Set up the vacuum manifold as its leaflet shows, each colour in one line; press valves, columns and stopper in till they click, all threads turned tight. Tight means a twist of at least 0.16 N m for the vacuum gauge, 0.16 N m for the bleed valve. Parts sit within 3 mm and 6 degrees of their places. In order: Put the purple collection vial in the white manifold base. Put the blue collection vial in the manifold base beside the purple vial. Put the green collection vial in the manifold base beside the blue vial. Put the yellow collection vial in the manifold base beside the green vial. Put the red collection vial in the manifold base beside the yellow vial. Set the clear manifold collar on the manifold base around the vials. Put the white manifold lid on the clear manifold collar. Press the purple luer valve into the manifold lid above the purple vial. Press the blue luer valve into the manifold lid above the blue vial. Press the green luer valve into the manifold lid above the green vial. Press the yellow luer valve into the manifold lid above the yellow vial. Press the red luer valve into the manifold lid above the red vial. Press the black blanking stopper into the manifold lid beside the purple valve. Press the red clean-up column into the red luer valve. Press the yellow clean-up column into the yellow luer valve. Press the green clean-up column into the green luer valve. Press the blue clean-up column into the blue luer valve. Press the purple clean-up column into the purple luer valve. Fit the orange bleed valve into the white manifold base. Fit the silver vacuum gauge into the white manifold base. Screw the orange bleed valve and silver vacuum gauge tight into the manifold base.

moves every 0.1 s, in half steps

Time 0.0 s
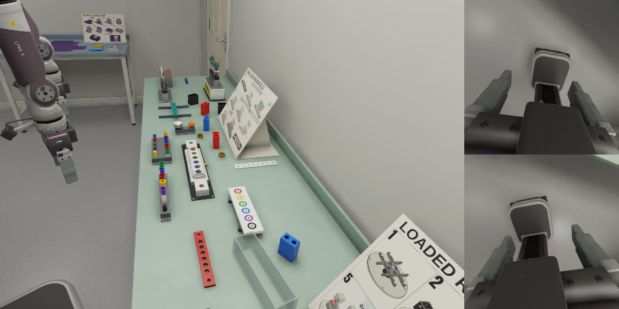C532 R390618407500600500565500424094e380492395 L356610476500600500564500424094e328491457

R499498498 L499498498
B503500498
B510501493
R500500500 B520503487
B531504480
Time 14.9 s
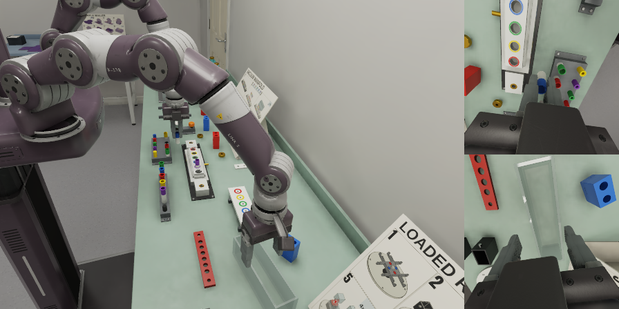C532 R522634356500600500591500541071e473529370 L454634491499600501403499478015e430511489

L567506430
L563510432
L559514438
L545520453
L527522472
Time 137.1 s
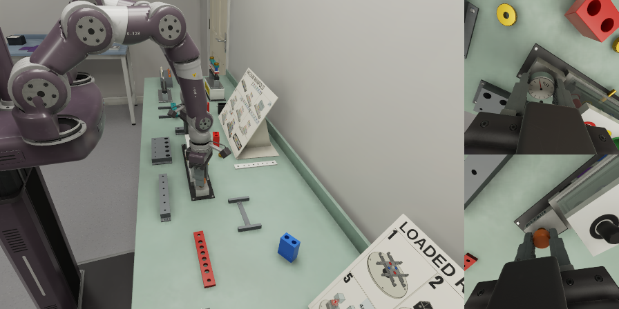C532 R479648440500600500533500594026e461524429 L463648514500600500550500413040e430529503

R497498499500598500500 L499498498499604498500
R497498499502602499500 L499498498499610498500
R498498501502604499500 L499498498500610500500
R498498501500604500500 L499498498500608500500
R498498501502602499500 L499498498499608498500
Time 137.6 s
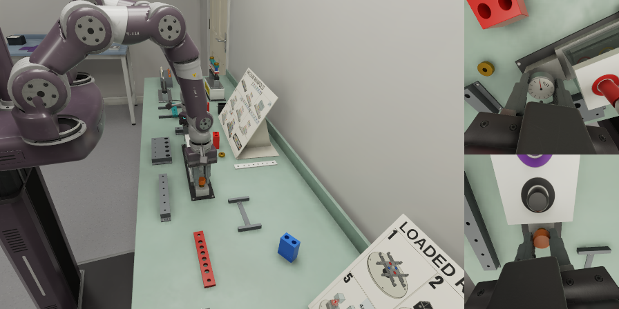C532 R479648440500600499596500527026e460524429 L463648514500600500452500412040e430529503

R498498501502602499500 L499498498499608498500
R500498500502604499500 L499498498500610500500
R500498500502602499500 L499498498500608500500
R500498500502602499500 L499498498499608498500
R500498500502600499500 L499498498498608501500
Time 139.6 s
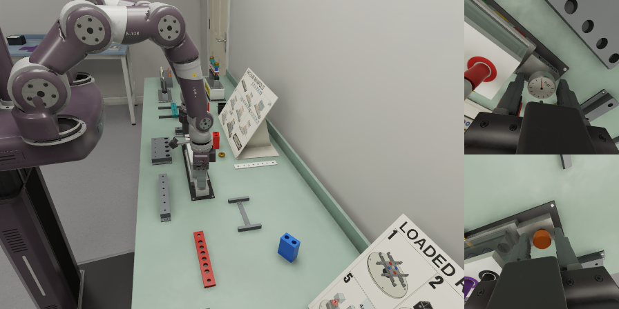C532 R479648440500600500516500401040e460524428 L463648514500600500425500566053e431529503

R497498499500400500500 L497498499500394500500
R499498498500398500500 L499498498500392500500
R499498498500398500500 L497498499500392500500
R497498499500400500500 L497498499500392500500
R497498499500398500500 L499498498500390500500
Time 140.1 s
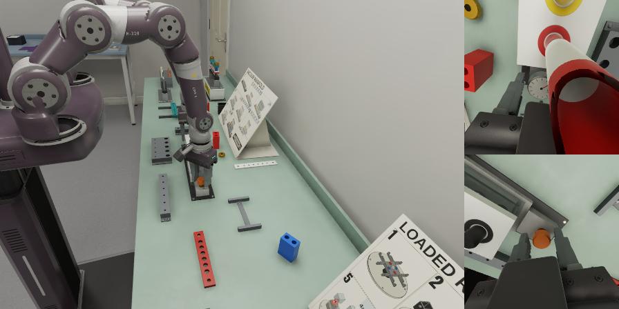C532 R479648440500600500590500457040e460524428 L463648514500600500405500470053e431528503

R499498498500396500500 L499498498500390500500
R499498498499398498500 L497498499500392500500
R498498501499398498500 L497498499500392500500
R498498501500398500500 L498498501500392500500
R499498498500398500500 L497500499500392500500
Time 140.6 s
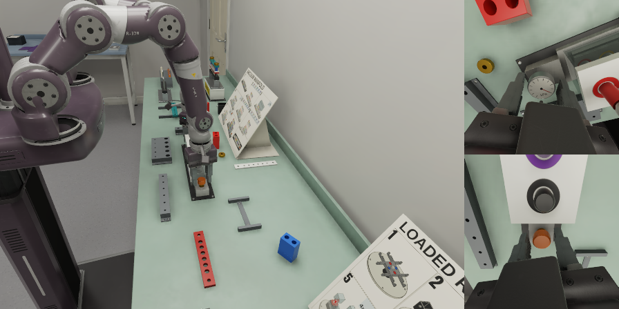C532 R479648440500600500587500550040e460524429 L463648514500600500476500403053e431528503

R499500498500400500500 L497500499500392500500
R499500498500400500500 L499498498500392500500
R497498499500398500500 L500496500500392500500
R498498501499404498500 L500498500500400500500
R498498501499440498500 L497498499500436500500
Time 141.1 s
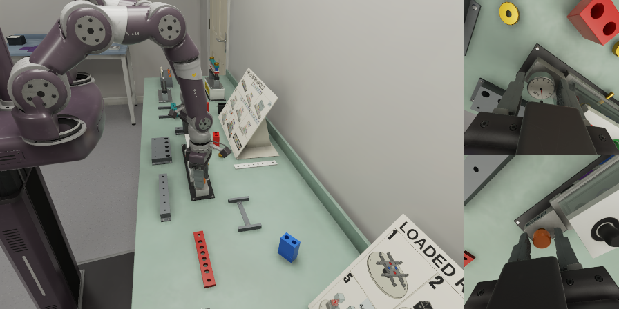C532 R479648440500600500515500599040e460524429 L463648514500600500565500424053e431528503

hold
R499498498500498500500
R499498498500500500460 L500498500500500500460
L500498500500500500460
L497498499500500500460
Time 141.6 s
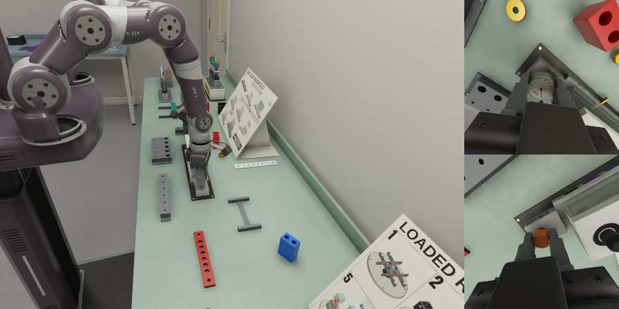C532 R479648440500600500511500599026e460524429 L463648514500600500569500427040e431528503

L499498498500500500490
R497498499500508500500 L499498498500508500490
R497498499502544499500 L499498498500546500490
R497498499502582499500 L499498498500588500500
R497498499502598499500 L497498499500606500500
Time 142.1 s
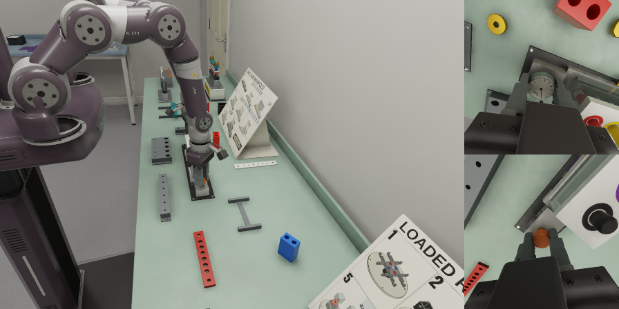C532 R479648440500600499550500587026e460524429 L463648514500600500531500405040e431528503

R498498501502600499500 L497498499500608500500
R498498501502602499500 L497498499500608500500
R498498501502602499500 L497498499500608500500
R498498501502604499500 L497498499500610500500
R500498500502604499500 L497498499500610500500
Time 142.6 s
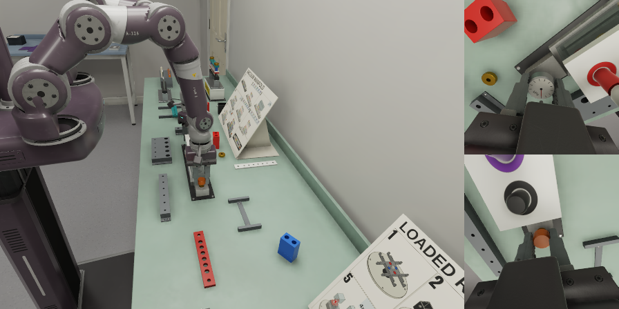C532 R479648440499600499600501508026e460524428 L463648514500600500435500424040e432528503

R500498500502602499500e502502499 L497498499500608500500e496506500
R500498500501602497500 L497498499500608500500
R500498500501602497500 L498498501500608500500
R500498500501602497500 L498498501500608500500
R500498500501600497500 L498498501500608500500
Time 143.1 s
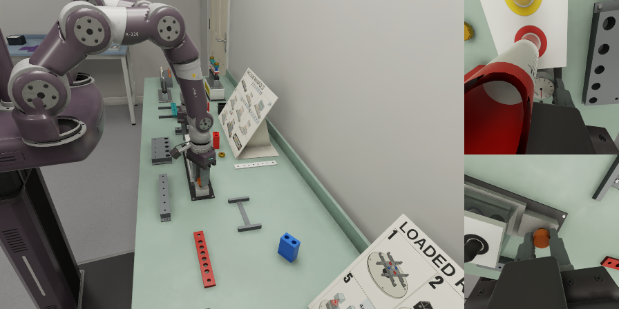C532 R479648440499600500563500423026e460525428 L463648514500600500401500516040e431529503

R500498500501600497500 L500498500500608500500
R502498499499602498500 L500498500500608500500
R502498499499596498514 L500498500500600500513
R502498499499560498500 L500498500500564500500
R499498498 L497498499
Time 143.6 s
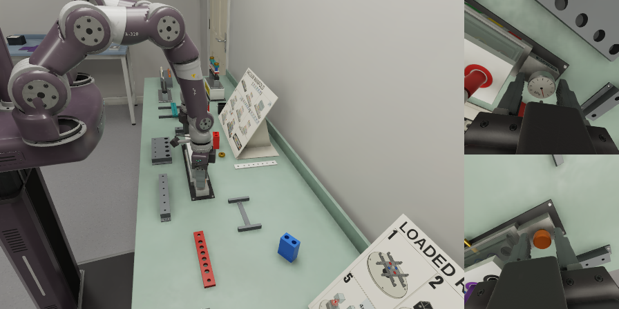C532 R479648440499600500494500400040e460525428 L463648514500600500442500582053e431529503

R497498499500502500500
R497498499500492500500 L497498499500492500500
R497498499500458500500 L497498499500454500500
R497498499500420500500 L499498498500414500500
R499498498500400500500 L499498498500394500500
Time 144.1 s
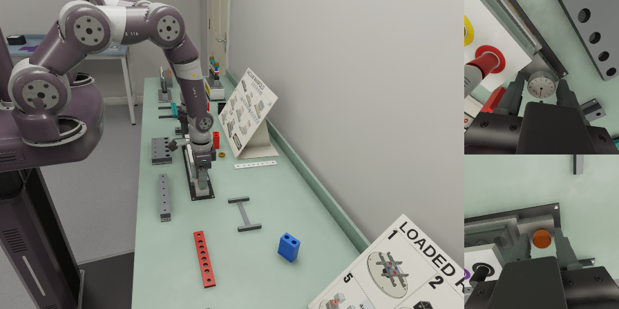C532 R479648440499600500534500406040e460524428 L463648514500600500413500549053e431528503

R499498498500398500500 L499498498500392500500
R497498499499398498500 L498498501500392500500
R497498499499398498500 L498498501500392500500
R497500499500400500500 L497498499500394500500
R499500498500398500500 L499498498500392500500
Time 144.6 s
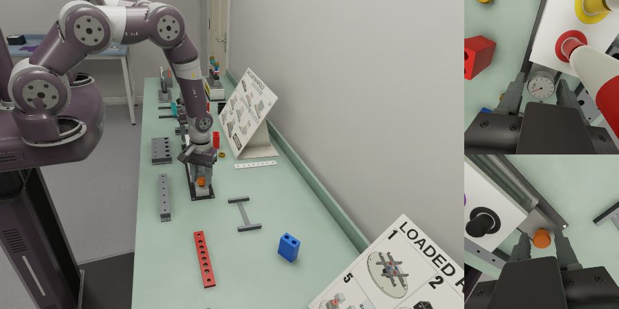C532 R479648440500600500597500475040e460524428 L463648514500600500412500452053e431528504

R499498498500398500500 L499498498500392500500
R497498499500398500500 L497498499500392500500
R497498499500398500500 L497498499500390500500
R500498500500398500500 L497498499500392500500
R500498500499398498500 L497500499498392501500
